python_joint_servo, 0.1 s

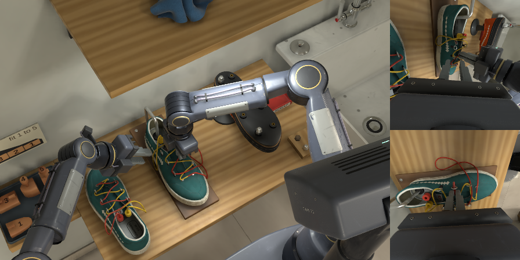R joints 9 69 57 85 -72 80 -24, 499 -8 907, 0 0 -100, -100 0 0, 4. L joints 44 60 66 91 -34 56 -157, 515 99 965, 0 -71 -70, 0 -70 71, 22. Torso joints 537. Base. Camera -103 317 2135, 45 -28 -85, -52 -86 1
right.servo_j([0.158, 1.201, 0.998, 1.487, -1.255, 1.391, -0.422])
right.gripper.move(0.004)
left.servo_j([0.766, 1.054, 1.147, 1.589, -0.587, 0.976, -2.745])
left.gripper.move(0.022)
torso.move(0.537)
base.move(0.000, 0.000, 0.000)

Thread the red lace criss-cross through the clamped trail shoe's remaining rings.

right.servo_j([0.166, 1.196, 0.997, 1.491, -1.253, 1.389, -0.428])
right.gripper.move(0.022)
